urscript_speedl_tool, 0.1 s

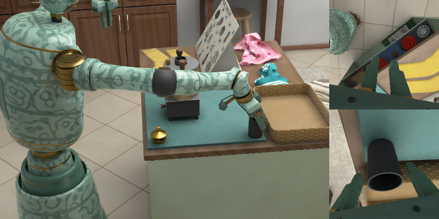R 298 951 1499, 40 90 15, -33 -1 95, 74. L -294 767 2074, -1 100 0, 74 1 68, 19. Base. Camera 1024, -2 51 86, 100 4 0

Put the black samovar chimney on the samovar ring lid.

speedl(in_tool([0.003, 0.005, -0.002, 0.04, 0.01, 0.08]), a=5) # right
rq_move(176) # right
speedl(in_tool([0.000, 0.000, 0.000, 0.00, 0.00, 0.00]), a=5) # left
rq_move(211) # left
set_base([0.000, 0.000, 0.00])
